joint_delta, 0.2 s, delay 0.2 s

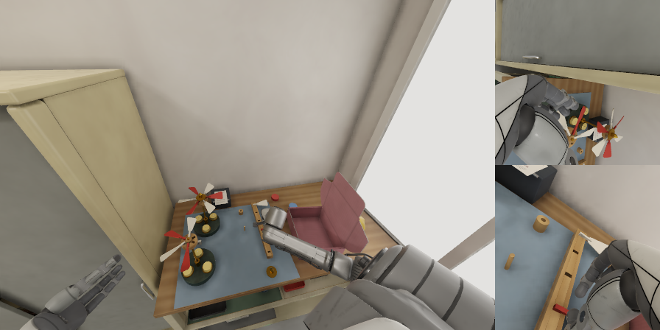R joints 1 38 -23 101 3 -64 61, 538 -427 863, 0 0 -100, 89 -46 0, 7, tips 17 34 123, 18 68 124, 7 47 80, -11 43 71. L joints 5 30 0 144 -135 79 -37, 465 113 1212, 54 -84 -1, -45 -30 84, 104, tips 9 10 133, 25 -112 135, 6 -113 135, -11 -113 131. Torso joints 909. Base. Camera 128 -49 1626, 69 -45 -56, -55 -84 0

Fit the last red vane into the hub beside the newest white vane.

R500487495468487527502500t500500500i500499500m500500500r500500499 B500500500
